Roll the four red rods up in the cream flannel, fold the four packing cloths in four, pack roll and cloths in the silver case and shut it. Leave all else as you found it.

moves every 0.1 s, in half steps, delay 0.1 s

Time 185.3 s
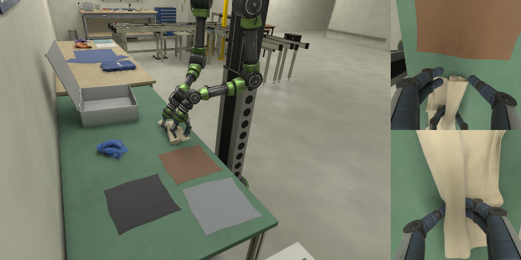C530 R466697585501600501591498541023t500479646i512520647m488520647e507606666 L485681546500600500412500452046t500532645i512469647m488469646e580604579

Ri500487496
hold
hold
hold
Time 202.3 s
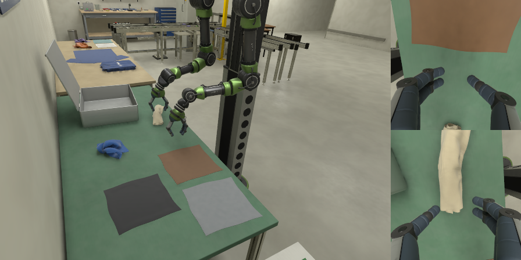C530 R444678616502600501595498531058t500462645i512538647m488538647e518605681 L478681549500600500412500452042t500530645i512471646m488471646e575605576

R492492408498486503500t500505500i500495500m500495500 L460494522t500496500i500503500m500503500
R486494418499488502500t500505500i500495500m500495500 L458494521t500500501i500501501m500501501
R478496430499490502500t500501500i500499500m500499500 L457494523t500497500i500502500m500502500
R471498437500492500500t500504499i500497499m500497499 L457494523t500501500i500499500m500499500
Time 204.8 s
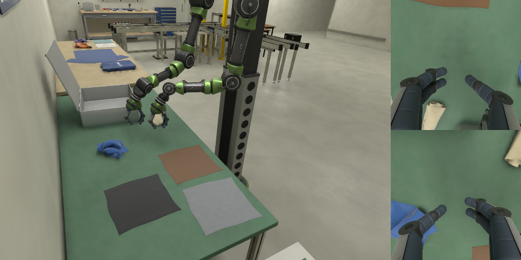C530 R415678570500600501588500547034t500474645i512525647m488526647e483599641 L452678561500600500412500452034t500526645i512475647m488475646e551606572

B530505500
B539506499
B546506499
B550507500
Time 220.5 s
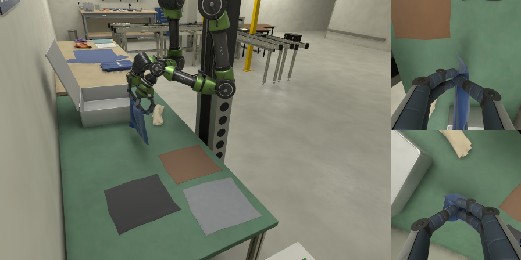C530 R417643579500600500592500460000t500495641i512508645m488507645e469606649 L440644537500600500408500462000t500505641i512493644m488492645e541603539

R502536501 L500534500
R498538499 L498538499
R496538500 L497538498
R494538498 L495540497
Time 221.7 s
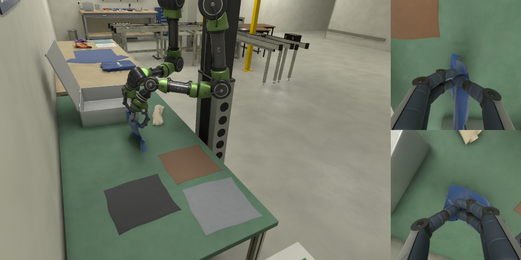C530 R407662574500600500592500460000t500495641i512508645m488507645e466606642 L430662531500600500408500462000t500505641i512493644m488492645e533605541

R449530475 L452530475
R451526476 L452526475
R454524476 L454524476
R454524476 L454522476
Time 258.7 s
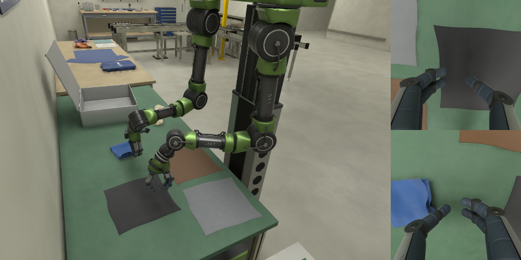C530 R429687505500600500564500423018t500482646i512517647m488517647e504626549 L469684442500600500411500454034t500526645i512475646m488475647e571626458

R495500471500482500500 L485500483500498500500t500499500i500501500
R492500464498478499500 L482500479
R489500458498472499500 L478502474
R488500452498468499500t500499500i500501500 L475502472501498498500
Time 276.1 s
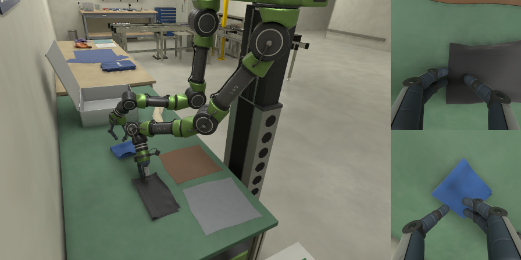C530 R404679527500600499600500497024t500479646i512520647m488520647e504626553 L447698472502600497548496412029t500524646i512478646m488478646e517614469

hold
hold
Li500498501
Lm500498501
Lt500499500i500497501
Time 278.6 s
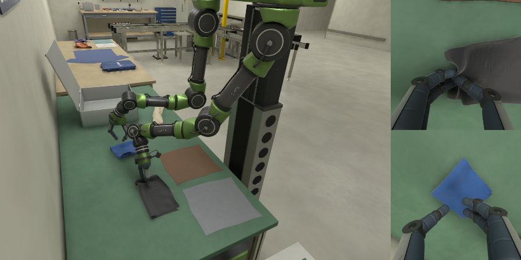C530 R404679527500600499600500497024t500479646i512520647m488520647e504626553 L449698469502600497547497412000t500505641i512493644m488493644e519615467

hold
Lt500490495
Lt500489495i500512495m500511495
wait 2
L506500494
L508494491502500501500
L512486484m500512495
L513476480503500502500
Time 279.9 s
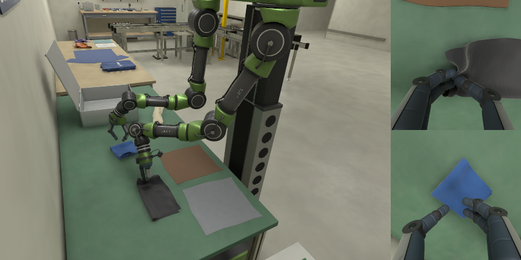C530 R404679527500600499600500497024t500479646i512520647m488520647e504626553 L452692464500600500548500412000t500505641i512493645m488493645e527619464

L521462466510500506500
L525462461512500507500
L526462459515500507500
L526466459516500508500
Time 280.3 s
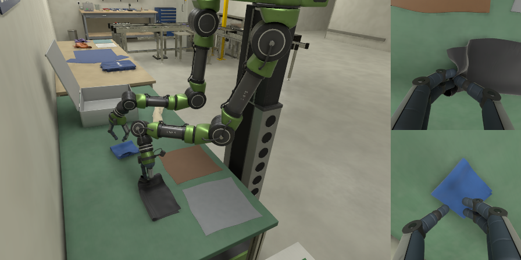C530 R404679527500600499600500497024t500479646i512520647m488520647e504626553 L455686459496600507548508413000t500505641i512493645m488493645e535622460

L526470459520500510500
L526474459520498513500
L527478460523498512500
L525480461525498513500
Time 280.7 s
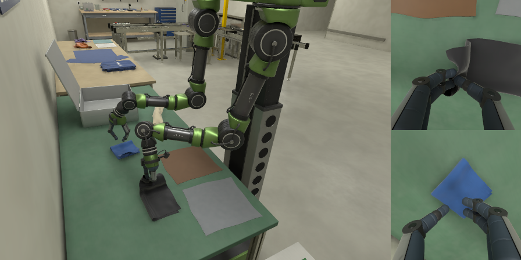C530 R404679527500600499600500497024t500479646i512520647m488520647e504626553 L459682452490598519548521415000t500505641i512493645m488493645e543624457

L525484461525500513500
L525490461524500515500
L526496462524500515500
L525502461524498515500
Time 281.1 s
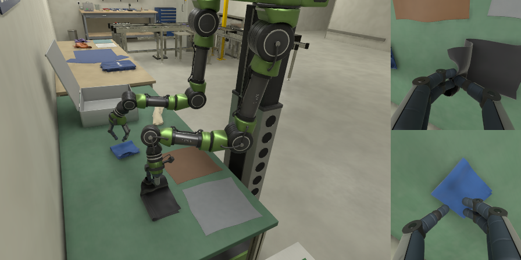C530 R404679527500600499600500497024t500479646i512520647m488520647e504626553 L462680446482593532545537419000t500505641i512493645m488493645e550625455

L526506459524498515500
L525510461524498515500
L526516462522500514500
L523518463522500514500
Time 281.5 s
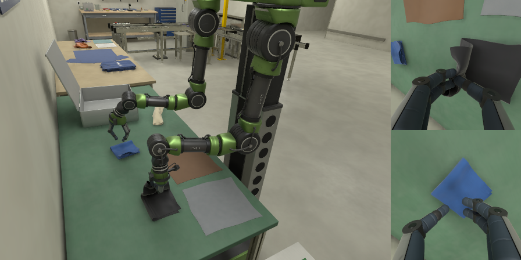C530 R404679527500600499600500497024t500479646i512520647m488520647e504626553 L466681440474586545542552426000t500504641i512493645m488493645e555626455

L525520464521500511500
L522520464520498510500i500512495
L522522464517498511500
L522526464515498510500
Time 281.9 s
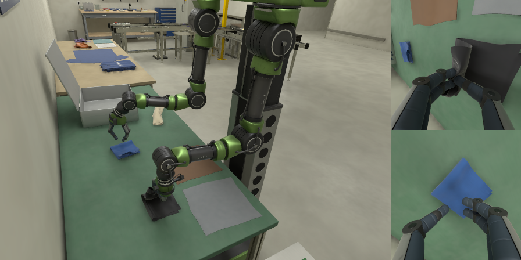C530 R404679527500600500600500497024t500479646i512520647m488520647e504626553 L470685434469578554539563433000t500505641i512493645m488493645e557626455

L524532466515498510500
L524534466515500510500
L521536466514500509500
L520534468512500507500
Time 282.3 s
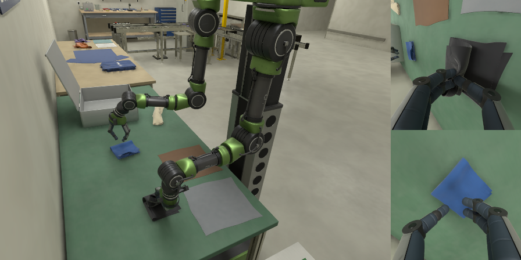C530 R404679527500600500600500497024t500479646i512520647m488520647e504626553 L473690428464571561535571439000t500505641i512493645m488493645e557626454

L516528475508500505500
L513520482
L508512491503498502500
hold
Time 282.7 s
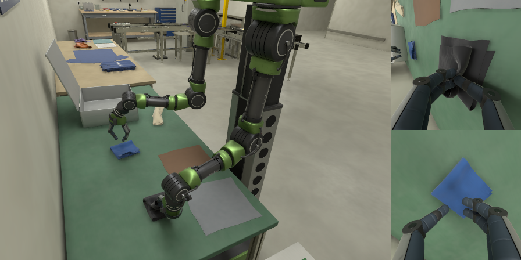C530 R404679527500600500600500497024t500479646i512520647m488520647e504626553 L475694425462567564534574442000t500505641i512493645m488493645e556626453

hold
hold
L501498503498500499500
L500496504t500494497i500507497m500507497
L498492506497502498500t500505502i500497500m500497500
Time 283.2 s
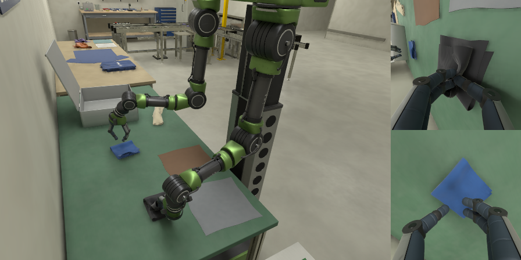C530 R404679527500600500600500497024t500479646i512520647m488520647e504626553 L475694425462567564534574442000t500505641i512493645m488493645e556626453

L498490506497500498500t500512504i500491502m500491502
L498490506495500497500t500514504i500489502m500490502
L500492504493500496500
L503494499489500495500t500505501i500496501
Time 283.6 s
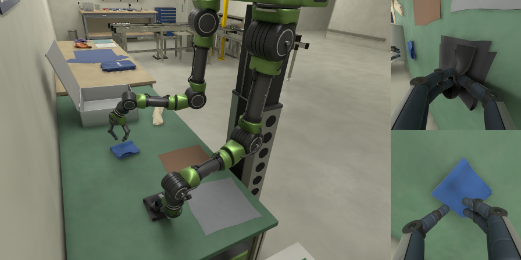C530 R404679527500600500600500497024t500479646i512520647m488520647e504626553 L475693426463569562535572441013t500516645i512485647m488485646e557626453

L507496497487500494500t500501500i500499500
L510498495484500492500
L513500494481500488500
L515500491476500485500
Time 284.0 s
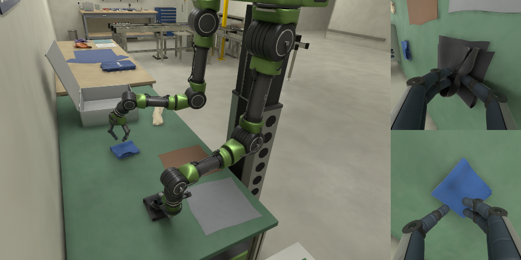C530 R404679527500600500600500497024t500479646i512520647m488520647e504626553 L476693425466575557538566435018t500518645i512483647m488483647e558626454

L519500488475500484500
L519500488474500486500
L519502488474500486500
L519502488475500487500
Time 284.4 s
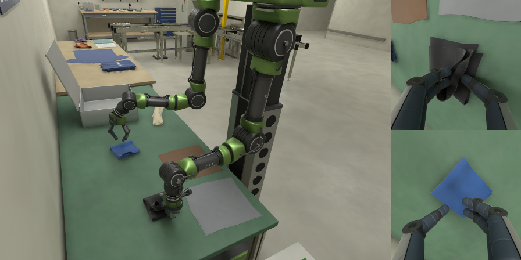C530 R404679527500600500600500497024t500479646i512520647m488520647e504626553 L479693423473585545543553427018t500518645i512483647m488483647e559626456

L519502488475500487500
L522502488476500485500
L522502488476500485500
L522504488478500486500
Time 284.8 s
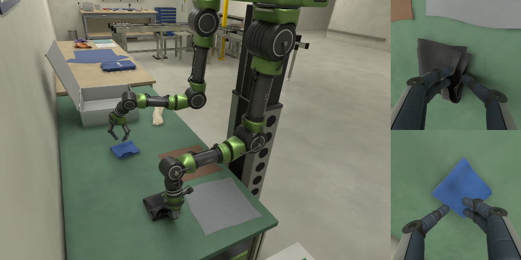C530 R404679527500600500600500497024t500479646i512520647m488520647e504626553 L482694420481593533547538420018t500518645i512483647m488483647e561626456

L522504488477500488500
L521504485477500488500
L520502484479502489500
L516498482481502488500
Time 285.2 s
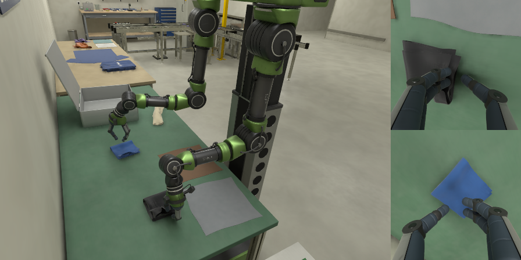C530 R404679527500600500600500497024t500479646i512520647m488520647e504626553 L486695418488597520549524416018t500518645i512483647m488483647e562626457

L514494478481504488500
L512488477480508490500
L514482478482512491500t500501500i500499500m500499500
L512478484485516493500
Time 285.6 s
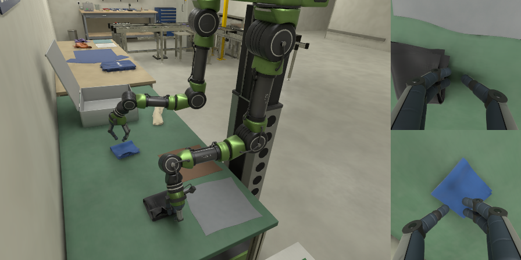C530 R404679527500600500600500497024t500479646i512520647m488520647e504626553 L488694414495599510548511413018t500518645i512483647m488483647e562626457

L509476486487520494500
L503472492490524496500t500501500i500499500m500499500
L497470493492530497500t500502500i500498500m500498500
L492466495494538498500
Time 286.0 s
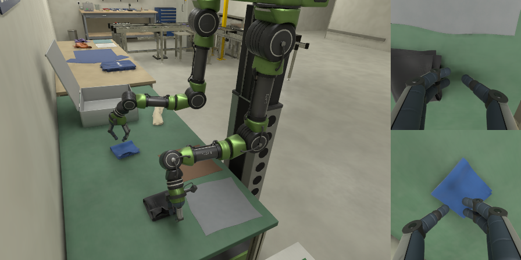C530 R404679527500600500600500497024t500479646i512520647m488520647e504626553 L489690411499600503537503407020t500519645i512482647m488482647e564626458

L488464493497544498500i500498500m500498500
L485462490496546500500t500501500
L485464490497546501500
L488470493497538501500
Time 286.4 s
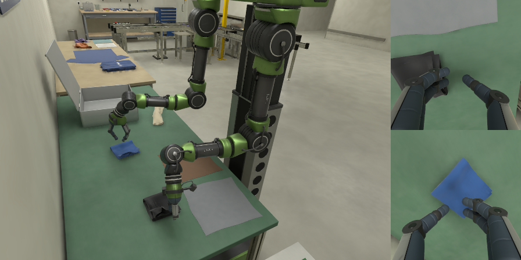C530 R404679527500600500600500497024t500479646i512520647m488520647e504626553 L487684410500600501514501401024t500521645i512480647m488480647e565626458

L490478494497528501500
L495486497500516500500
L498494499500508500500
hold
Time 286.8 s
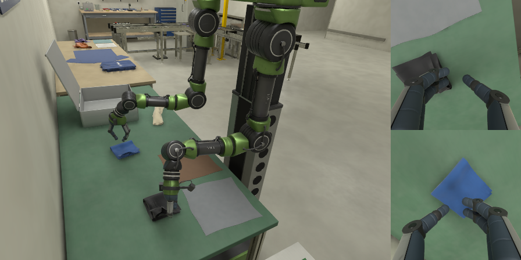C530 R404679527500600500600500497024t500479646i512520647m488520647e504626553 L485681409500600500498500400024t500521645i512480647m488480647e566626459

hold
hold
B497500500
B489500500
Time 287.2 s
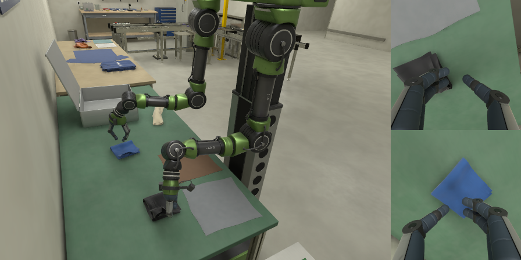C530 R404679527500600500600500497024t500479646i512520647m488520647e504626553 L485681409500600500497500400024t500521645i512480647m488480647e566626459

B478500500
B467500500
B456500501
B447500501
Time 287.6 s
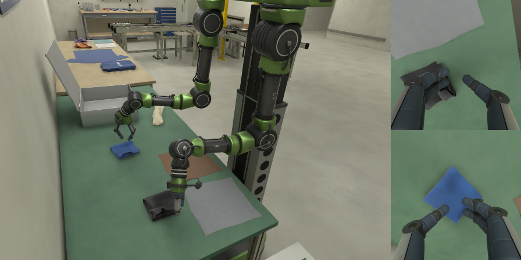C530 R416679533500600500600500497024t500479646i512520647m488520647e517626559 L497681415500600500497500400024t500521645i512480647m488480647e578626465

B441500501
B438500500
B435500500
L498500499 B435500501
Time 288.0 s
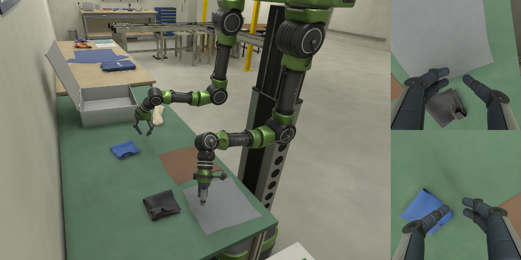C530 R440679546500600500600500497024t500479646i512520647m488520647e540626572 L521681428500600500497500400024t500521645i512480647m488480647e602626478

B437500501
B442500501
B447500500
B455500500
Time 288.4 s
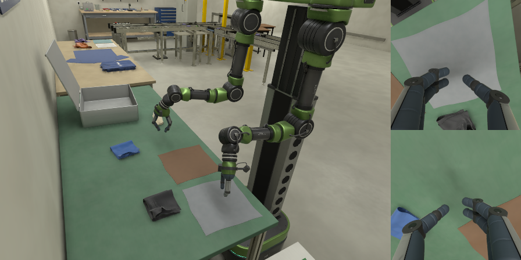C530 R463679558500600499600500498024t500479646i512520647m488520647e562626584 L545680441500600500498500400024t500521645i512480647m488480647e624626490

B465500500
B476499501
B487499501
hold
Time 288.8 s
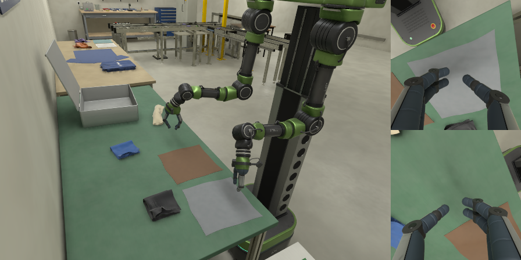C530 R473679564500600499600500498024t500479646i512520647m488520647e572626590 L555680446500600500498500400024t500521645i512480647m488480647e635626496

hold
hold
hold
hold
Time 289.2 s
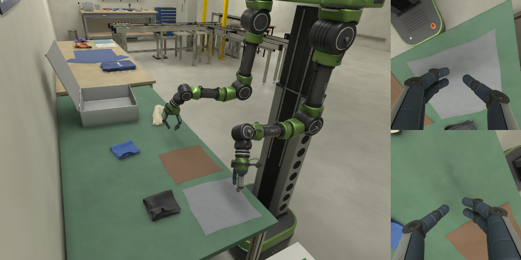C530 R472679563500600500600500498024t500479646i512520647m488520647e572626590 L554681446500600500498500400024t500521645i512480647m488480647e634626496

hold
hold
hold
hold
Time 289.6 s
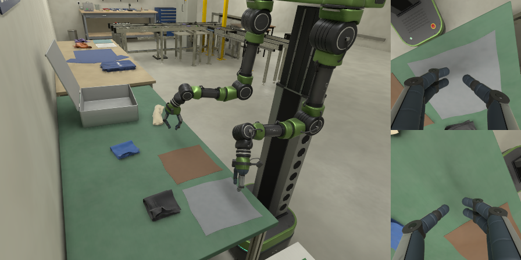C530 R472679564500600499600500498024t500479646i512520647m488520647e572626590 L554681446500600500498500400024t500521645i512480647m488480647e635626496

hold
hold
hold
R501498498 L498498503500502500500
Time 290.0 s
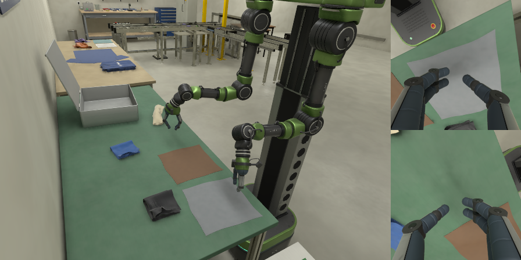C530 R472679564500600500600500498024t500479646i512520647m488520647e572626590 L554681446500600500498500400024t500521645i512480647m488480647e635626496

R500500493500498500500 L492500505500504500500
R498502485500496500500 L480502509502510501500
R498502477500494500500 L471502512502514501500
R498504470500492500500 L458502518502518501500
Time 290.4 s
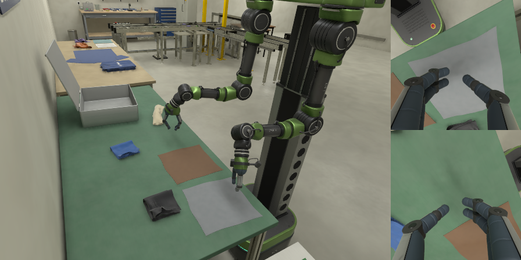C530 R472679561500600500600500500024t500479646i512520647m488520647e571626589 L551681447500600500493500400024t500521645i512480647m488480647e633626496

R496504465500490500500 L450504523500522500500
R493506458500486500500 L441506526500526500500
R492506452500486500500 L431506530502530501500
R492508445499484497500 L427506534502534501500
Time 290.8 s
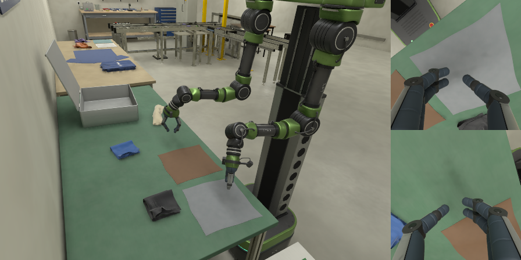C530 R471681555500600500600500506024t500479646i512520647m488520647e569626588 L542682451500600501479501402024t500521645i512480647m488480647e628626494

R492508441499484497500 L419506534502536501500
R490508437499482497500 L415508537503538499500
R491510435500482500500 L412508539503540499500
R489510434500482500500 L409508540502542501500
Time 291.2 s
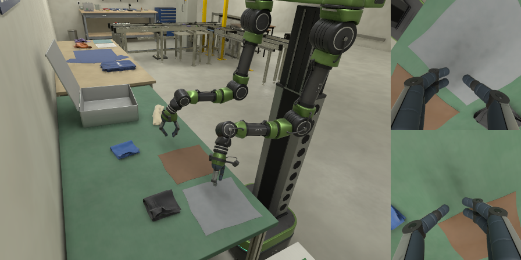C530 R469682545502600500599498516024t500479646i512520647m488520647e564625585 L528683457501600502459502409024t500521645i512480647m488480647e618625492

R489512434500482500500 L408508541502542501500
R489512434499480497500 L409510540502540501500
R491512435499480497500 L411510541502540501500
R489512434499482497500 L412510539502540501500
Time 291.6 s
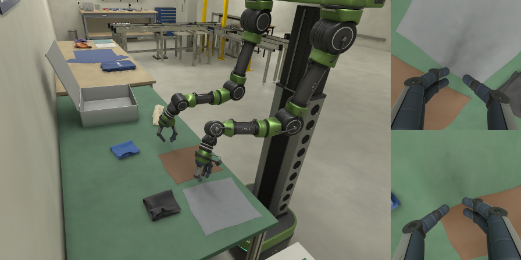C530 R467685533503600501596497527024t500479646i512520647m488520647e558623580 L512685463502600502439503421024t500521645i512480647m488480647e607623491

R490512437500482500500 L414510538502538501500
R492514441500484500500 L418512536502536501500
R493514444500484500500 L425512533500534500500
R494514449498486499500 L431512530500532500500
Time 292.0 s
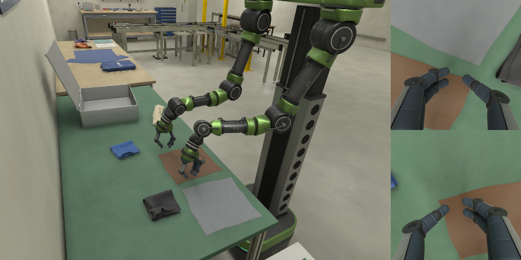C530 R465687523503600502593497536024t500479646i512520647m488520647e553621575 L498688469503600502423504436024t500521645i512480647m488480647e595619490

R494514454498486499500 L438512527502528501500
R496514462500488500500 L447512524502524501500
R497514467500490500500 L457512520502520501500
R499514476500494500500 L470512514500516500500
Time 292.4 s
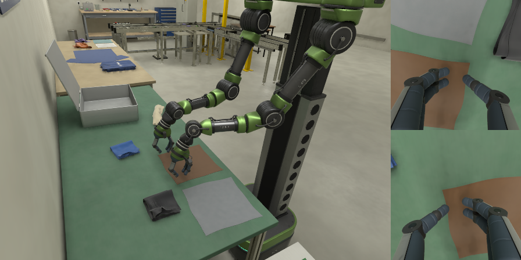C530 R464690516504600502590496543024t500479646i512520647m488520647e549619571 L488690473504600502414504448024t500521645i512480647m488480647e585614490

R500514486500496500500 L481512512
R500516493 L491514506500506500500
R500516496 L496516502
R503520499 L502520501
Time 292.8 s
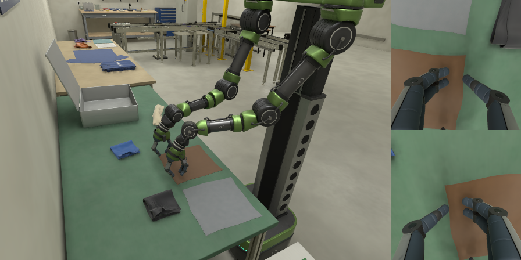C530 R464693514504600502589496545024t500479646i512520647m488520647e547618570 L485693475504600502412505453024t500521645i512480647m488480647e582612490

R503522499 L503524499
R502524501 L502524501
R502522501 L502522501
R502518501 L502516501
